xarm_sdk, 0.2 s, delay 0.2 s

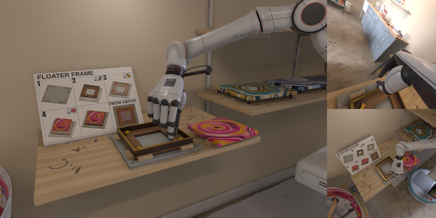R 435 509 934, -3 9 -100, -62 78 9, 2, tips 22 49 176, 23 84 178, 9 62 105, -14 57 94, -30 56 85. Base. Camera -144 915 1240, 80 -52 -30, -55 -84 -2
arm.set_servo_cartesian([434.6, 509.0, 934.2, 175.0, 1.6, -141.4])
arm.set_gripper_position(15)
arm.move_thumb(21.6, 49.2, 176.2)
arm.move_index(22.8, 84.2, 177.7)
arm.move_middle(8.9, 61.7, 105.5)
arm.move_ring(-13.9, 56.9, 93.7)
arm.move_little(-30.3, 55.8, 84.6)
base.move(0.0, 0.0, 0.0)

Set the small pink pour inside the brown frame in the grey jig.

arm.set_servo_cartesian([434.6, 509.8, 934.0, 175.0, 1.6, -141.4])
arm.set_gripper_position(16)
arm.move_thumb(21.5, 49.4, 176.2)
arm.move_index(22.6, 84.1, 177.6)
arm.move_middle(8.8, 62.0, 105.2)
arm.move_ring(-14.0, 57.4, 93.2)
arm.move_little(-30.0, 55.7, 84.4)
base.move(-4.7, -38.8, 0.0)
